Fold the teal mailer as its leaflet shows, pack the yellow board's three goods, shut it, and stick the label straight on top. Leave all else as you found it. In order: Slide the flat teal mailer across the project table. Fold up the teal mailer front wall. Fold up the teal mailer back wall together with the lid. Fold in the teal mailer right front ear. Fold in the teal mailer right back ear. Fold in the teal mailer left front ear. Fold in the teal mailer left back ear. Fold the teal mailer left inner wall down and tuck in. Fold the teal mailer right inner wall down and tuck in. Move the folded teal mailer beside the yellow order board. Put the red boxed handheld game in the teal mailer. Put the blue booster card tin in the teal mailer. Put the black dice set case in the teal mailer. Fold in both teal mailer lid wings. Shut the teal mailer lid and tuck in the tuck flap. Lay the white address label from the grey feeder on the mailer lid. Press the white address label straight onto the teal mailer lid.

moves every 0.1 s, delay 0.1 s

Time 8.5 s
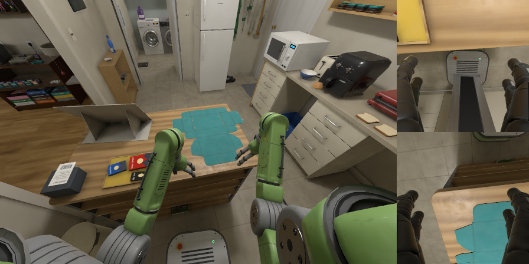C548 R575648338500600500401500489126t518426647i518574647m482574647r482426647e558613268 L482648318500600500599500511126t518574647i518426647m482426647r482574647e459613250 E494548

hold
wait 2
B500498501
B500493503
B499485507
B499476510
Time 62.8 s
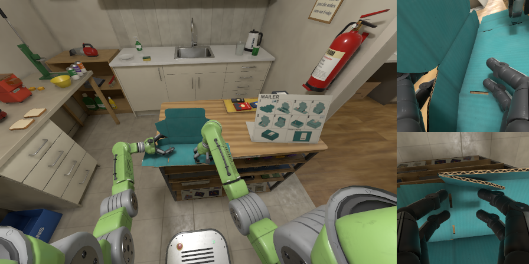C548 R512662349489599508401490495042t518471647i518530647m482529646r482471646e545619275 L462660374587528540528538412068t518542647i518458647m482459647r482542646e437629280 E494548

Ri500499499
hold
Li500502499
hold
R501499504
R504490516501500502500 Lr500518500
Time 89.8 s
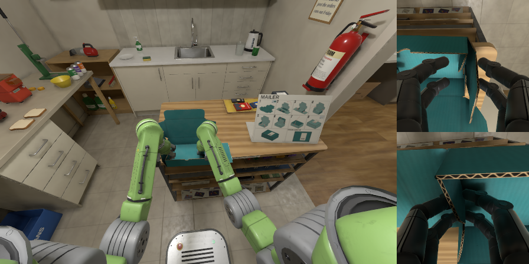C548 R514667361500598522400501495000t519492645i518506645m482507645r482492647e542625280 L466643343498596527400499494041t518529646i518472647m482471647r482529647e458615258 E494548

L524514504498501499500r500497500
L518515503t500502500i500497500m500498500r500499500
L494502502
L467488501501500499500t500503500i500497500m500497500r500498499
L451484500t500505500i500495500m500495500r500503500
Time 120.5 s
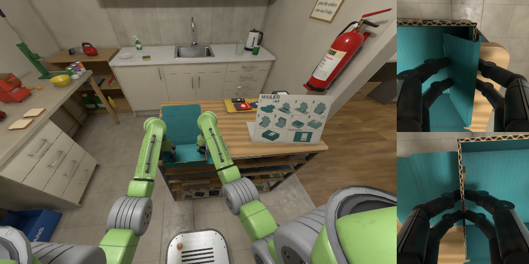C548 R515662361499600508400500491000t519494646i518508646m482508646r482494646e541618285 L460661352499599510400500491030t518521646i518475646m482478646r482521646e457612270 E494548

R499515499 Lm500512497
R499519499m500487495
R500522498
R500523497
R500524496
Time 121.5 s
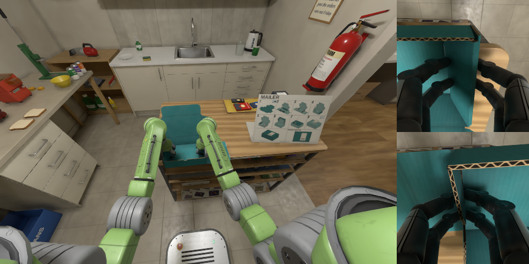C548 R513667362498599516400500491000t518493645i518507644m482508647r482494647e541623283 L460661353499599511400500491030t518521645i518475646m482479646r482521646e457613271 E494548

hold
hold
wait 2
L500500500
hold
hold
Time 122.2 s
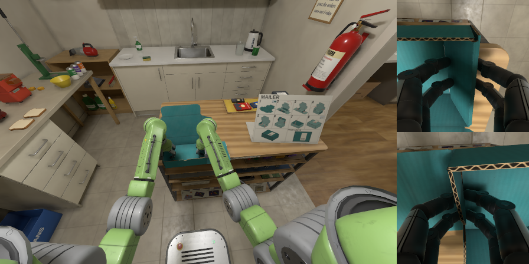C548 R513667362498599516400500491000t518493645i518507644m482508647r482494647e541623283 L460661353499599511400500491030t518521645i518475646m482479646r482521646e457613271 E494548

hold
R499512499499498499500t500504499i500495499m500493497r500507497
R498506501498495499500t500499500i500499500m500499500r500501500
R498502501498496500500i500501500m500501500r500499500
R499498501497499500500t500499500i500502500m500502500r500498500
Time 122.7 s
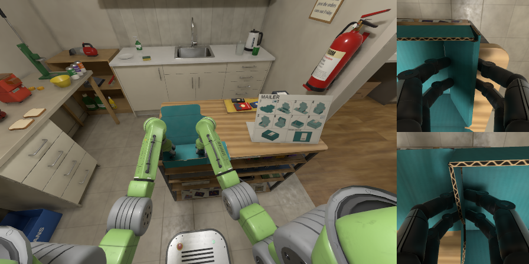C548 R513667362499599513401500487000t519492645i518508644m482509647r482493647e541622284 L460661352499599510400500491029t518521645i518475646m482479646r482521646e457613270 E494548

R500492500496500500500t500498500i500502500m500502500r500498500
R500486499496500500500t500497500i500502500m500503500r500497500
R500485498t500491501i500509501m500509500r500489500
R500488498
R500493498t500494501i500506502
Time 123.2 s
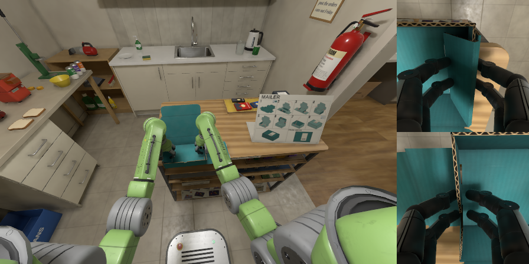C548 R513661361499600508401500487016t519484646i518516645m482517647r482484647e540617286 L460661352499599510400500491029t518521645i518475646m482479646r482521646e457613269 E494548

Ri500503501
hold
Rt500502501i500498501m500497500r500504500
Rt500504500i500496500m500494499r500506499
Rt500505500i500495500m500494500r500506500
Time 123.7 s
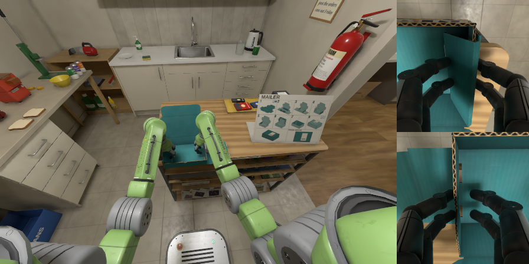C548 R513661361499600507401500487017t519484647i518517647m482517647r482483647e540617286 L460661352499599510400500491029t518521645i518476646m482479646r482521646e457613269 E494548

Rt500506500i500494500m500495500r500506500
Rt500505500i500495500m500495500r500505500
Rt500505500i500495500m500495500r500506500
Rt500505500i500494500m500495500r500506500
Rt500505500i500495500m500495500r500506500
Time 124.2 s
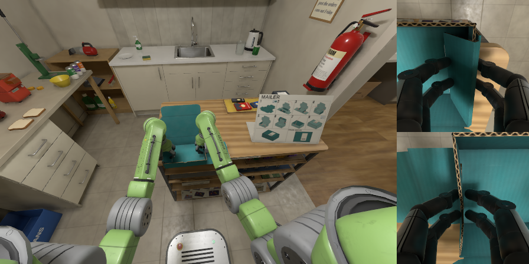C548 R513661361499600507401500487002t519491647i518509647m482509647r482491647e540617286 L460661352499599510400500491029t518521645i518476646m482479646r482521646e457613269 E494548

Rt500501499i500499499m500499499r500502499
Rt500504498i500494497m500494497r500507497
Rt500507496i500489494m500489494r500512494
Rt500509496i500486494m500486494r500514493
Ri500487494m500487494 Lt500496499i500508498m500509497r500488496
L501500496500498500500t500499499i500503499m500503499r500496499
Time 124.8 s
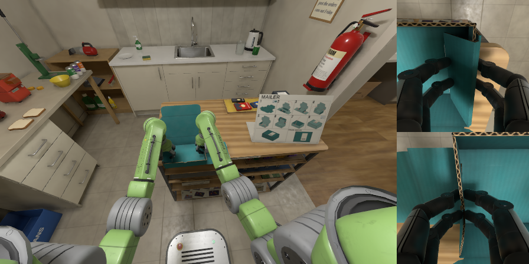C548 R513661361499600507401500487000t519493646i518507646m482508646r482493647e540617286 L460661352499599510400500491029t518521645i518476646m482479646r482521646e457613269 E494548

Ri500488495 L503500494500496500500t500501500i500499500m500499500r500501500
Rr500512494 L503499495t500501500i500499500m500499500r500501500
L503499497
L502499499500499500500i500499500m500499500r500500499
Lt500502500i500497500m500497500r500502500
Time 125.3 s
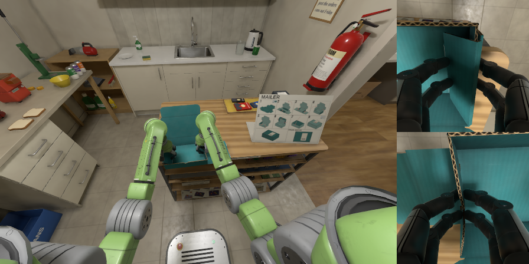C548 R513661361499600507401500487000t519493646i518507646m482508646r482493646e540617286 L461661350499599510401500487034t518524646i518474646m482477646r482524647e457612268 E494548

Li500496500m500496500
Lt500502499
Li500498500m500498500
Lr500500499
R500504499 L500500499t500499500m500501500
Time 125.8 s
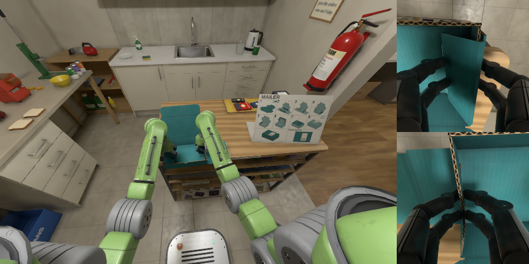C548 R513661361499600507401500487000t519493646i518507646m482508646r482493646e540617286 L461660350499599510401500487041t518527645i518470646m482473646r482527647e457612268 E494548

R499510499
R499514499 Lt500501501i500502500m500502500r500498500
R500518499 Lt500498500i500508499m500506499r500492499
R501521499 Lt500494499i500513497m500511497r500487497
R501521499
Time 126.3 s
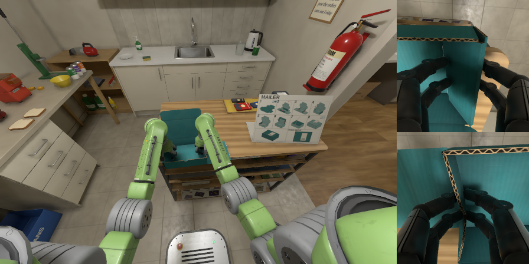C548 R512665362499600508401500487000t518493646i518507646m482508646r482494645e540619287 L461661351499599511401500486035t518525646i518475646m482478645r482525646e458613269 E494548

R500522499 Lt500498499i500504499m500503499r500492498
R500524499 Lt500501500i500498501m500498501r500496499
R500521498502500500500 Li500495501m500496501r500497499
R501521497505500501500 Lt500502500i500495501m500495501r500498499
R501521497504500501500 Lt500502501i500495501r500498500
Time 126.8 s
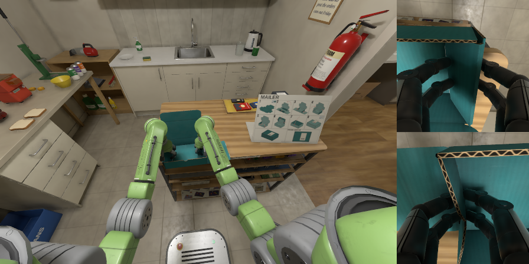C548 R511667363498599513401500486000t519493645i518507645m482507646r482493646e540622286 L461661352499599511401500486036t518526646i518474646m482478645r482525646e457613270 E494548

Li500498501r500499500
Lm500498501
Lm500496501r500502500
hold
hold
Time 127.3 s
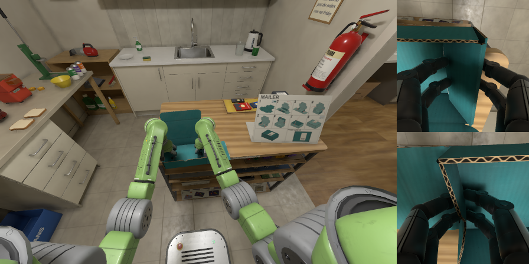C548 R511667363498599514401500486000t519493645i518507645m482507646r482493646e540622285 L461660352499599511401500487039t518528647i518472647m482473646r482528647e457613270 E494548

hold
hold
L500501503
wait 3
L502502501499499500500
L503502499t500498500m500502500r500497500
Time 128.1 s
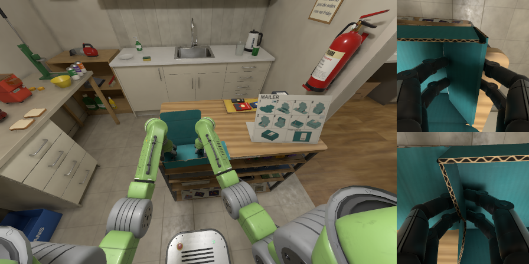C548 R511667363498599514401500486000t519493645i518507645m482507646r482493646e540622285 L461660352499599510401500486040t518528647i518472647m482472646r482529647e457612270 E494548

L502502500500499500500t500489497i500515496m500515496r500484496
L500502501t500476492i500532488m500531488r500467488
L499502501t500466484i500544476m500542476r500454475
L500502502t500469484i500533481m500532480r500458474
L503502502t500473486i500524486m500524486r500462477
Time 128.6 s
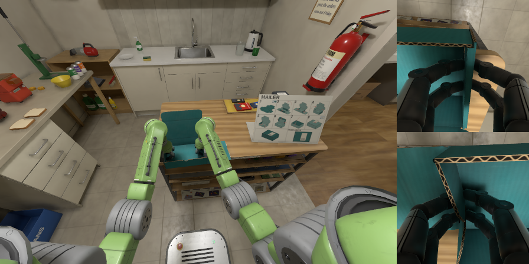C548 R512667363499599514401501486000t519493645i518507645m482507646r482493646e541622285 L460661351498599510401500485003t518515643i518496638m482496638r482515643e458613269 E494548

L503501502t500474488m500524487r500463479
L502501502t500473486i500526484m500526484r500462477
L500501502i500527482m500527482r500461475
L499501502i500528481m500528481
L498501502
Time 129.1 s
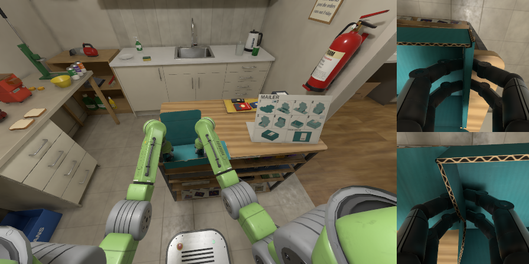C548 R511667363498599514401500486000t519493645i518507645m482507646r482493646e540622285 L459662350498599510401500485002t518514644i518496640m482496640r482514644e457613269 E494548

L497501502
hold
Li500529479m500529479
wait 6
L497503502t500479490i500523486m500523486r500469482
L497504502t500485494i500516492m500516492r500477489
L497506502t500489496i500511495m500511495r500482492
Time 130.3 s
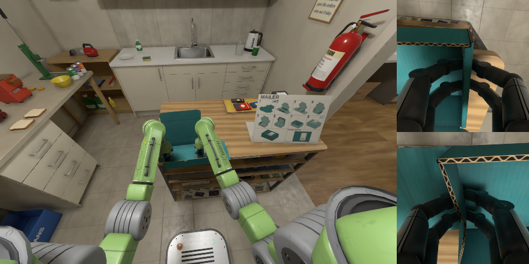C548 R511667363498599514401500486000t519493645i518507645m482507646r482493646e540622285 L458662351499599511401500485003t518513644i518495640m482495640r482514644e456613269 E494548

L497509502t500492497i500508497m500508497r500485494
L497512502t500494498i500506498m500506498r500488496
L497514502t500496499i500505499m500505499r500491497
L498516501t500497499i500504499m500504499r500493497
L498516501i500502500m500502500r500492497
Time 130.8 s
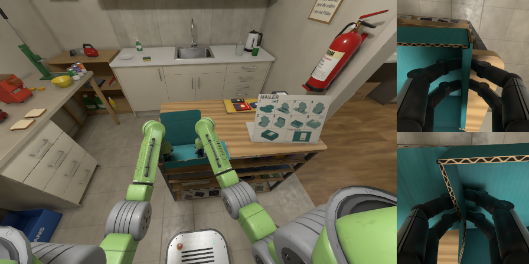C548 R511667363498599515401500486000t519493645i518507645m482507646r482493646e540622286 L458663351499599511401500485005t518513644i518492641m482492641r482513644e456614269 E494548

L498513501r500494498
L499511501r500495499
Lt500499499r500496499
hold
Lt500499500r500496499
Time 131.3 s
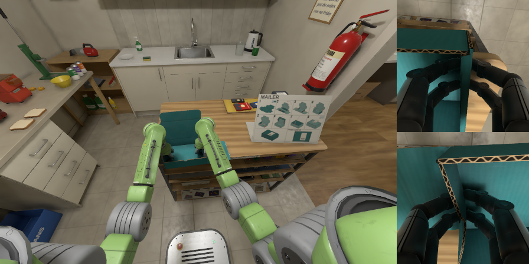C548 R511667363498599514401500486000t519493645i518507645m482507646r482493646e540622285 L458666351499599511401500485006t518513644i518491642m482491642r482513644e456615268 E494548

Li500503499
Lr500497499
Lm500503499
Lt500497499i500506498m500506498r500494498
Lt500490496i500514493m500514493r500485494
L499506502t500488494i500517491m500517491r500482492
L499508502t500489495m500517491r500482492
L499510501
L499512501i500517492r500483493
L499514501
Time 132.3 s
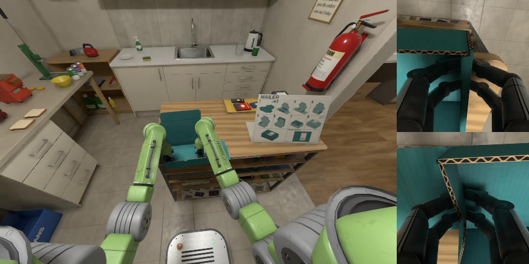C548 R511667363498599515401500486000t519493645i518507645m482507646r482493646e540622286 L458666351499599512401500485004t518512644i518492641m482492641r482512643e456616269 E494548

L499516501t500489495i500514494m500515494r500481492
L499517501498500500500
L499517501
hold
hold
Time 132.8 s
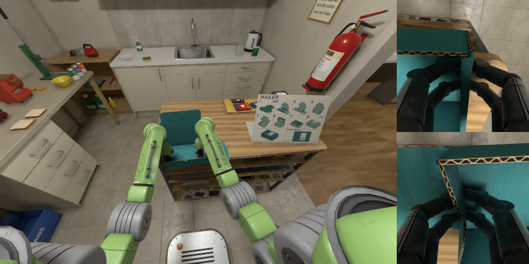C548 R511667364498599515401500486000t519493645i518507645m482507646r482493646e540622286 L458666351498599512401500485003t518511643i518492641m482492641r482511643e456616269 E494548

L499518501t500490496i500513495m500513495r500483493
L499519501
L499520501t500492497i500511496m500511496r500485494
L499522501r500486494
Lt500493497i500510496m500510496r500486495
Li500510496r500487495
hold
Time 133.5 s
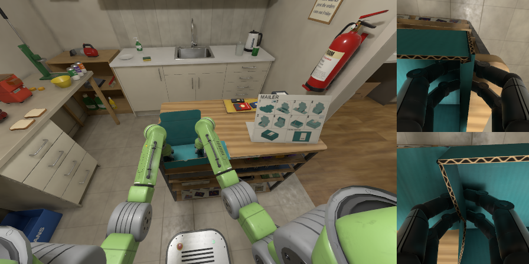C548 R511667364498599515401500486000t519493645i518507645m482507646r482493646e540622286 L458668351498599512401500485004t518512643i518492641m482491641r482511642e456616269 E494548

hold
R501515499500499500500t500504499i500494498m500494498r500507498 L500514499502500500500t500494498i500508498m500509497r500489496
R502508499t500499500i500499500m500499500r500501500 L500514498506500501500t500495498i500507498m500508498r500490497
R503504500499499500500i500501500m500501500r500499500 L500513498509500501500m500507498
R503498500498499500500t500498500i500501500m500502500r500498500e500501502 L500512498510500502500t500495499i500506500r500490497e500509485
R502484499t500498500i500502500m500502500 L500512497511500502500t500496499i500505500
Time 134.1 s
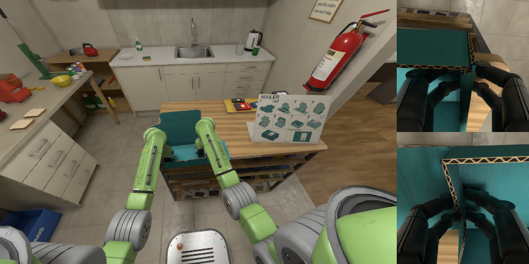C548 R512667362498599513401500485001t518492645i518509645m482509646r482492646e540622285 L458668350497598522401500484004t518512643i518492640m482491643r482512643e456619260 E494548

R501469499t500497500i500502500m500503500r500497500 L500511497512501502500m500507497r500491496
R499459498501500500500t500493501i500507501m500507500r500492500 L500511497511501501500e499518475
R497459496501500501500t500500501i500500501m500498500r500502500 L500511498510500501500
R488472496501500507500i500497501 L499511499
R480487496501500513500i500496500m500496500r500505500
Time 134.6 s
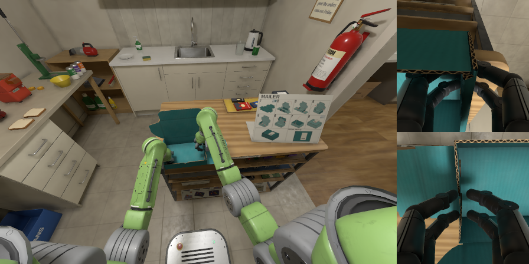C548 R511648361496599515401498484009t518488646i518512646m482512646r482488647e540614285 L458666349494592539401500484004t518512643i518492640m482491643r482512643e456624250 E494548

R476496496501499517500t500504500i500495500m500496500r500499500
R475497495501498518500t500504500i500495500m500496500
R475497495501499518500t500504500i500495500m500496500r500498500
R475497495501499518500i500499500m500498500r500501500
R475497495501499518500t500504498i500492496m500494497r500509497
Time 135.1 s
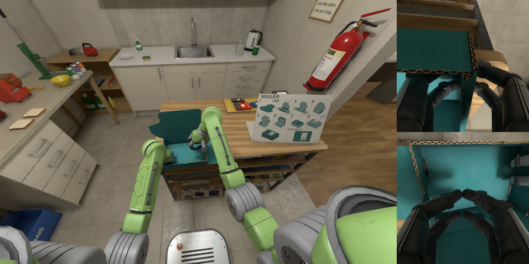C548 R498645358466593516407469483000t518493647i518507647m482506646r482489647e543618281 L458667349494592540401500484004t518512643i518492640m482491643r482512643e456624250 E494548

R474497496501499518500t500509496i500485493m500487494r500516494
R474499498501499518500t500509496
R474500501502498519500t500503499i500495498m500497499r500504499
R474501504502498518500t500502499i500496498r500503499
R474502507501499518500
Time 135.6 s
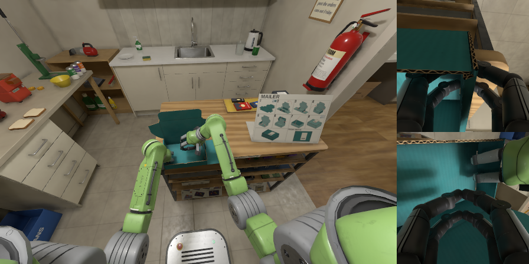C548 R483643356438576517422441479000t518493646i518505646m482505646r482493646e545623277 L458667349494592540401500484004t518512643i518492640m482491643r482512643e456624250 E494548

R474503509501499518500 Li500504501m500506498r500491497
R474503509502499519500i500496498
R474503509502499519500
R474503509502499518500m500497498
R474504508501500516500
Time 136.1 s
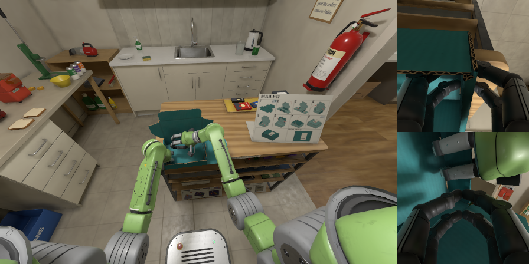C548 R469643360416552517446419477000t518493646i518506646m482505646r482492646e544628279 L458667349494592540401500484004t518512643i518492640m482491643r482512644e456624250 E494548

R475505507501500514500
R477506506501500509500t500502499
R480506505501500505500
R488504503
hold
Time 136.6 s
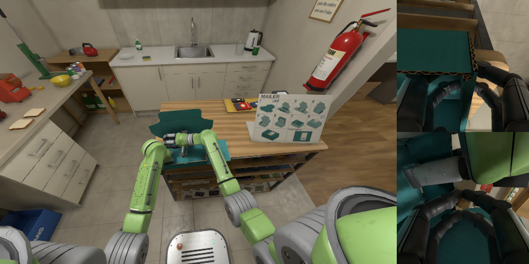C548 R457645363408536517461411475000t518493646i518506646m482506646r482493646e542630281 L458667349494592540401500484004t518512643i518492640m482491643r482512644e456624250 E494548

R499503501i500496498
Rt500501499
hold
R499505502499500500500
R499508504
R499509504t500502499i500493497m500494498r500506497
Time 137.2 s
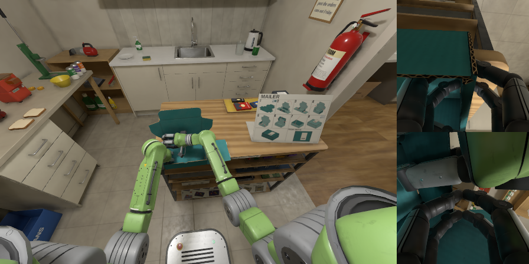C548 R457645363408535517461411475000t518495645i518507646m482506646r482493646e542630281 L458667350494592539401500484004t518512643i518492640m482491643r482512644e456624250 E494548

R499510502t501506497i500487493m500488494r500512494
R499511500t501508496i500483491m500484492r500516492
R499511499t501506496
R499511499t501502498i500487494m500489494r500511494
R499511499499499499500t501495501i500497499m500499499r500501499
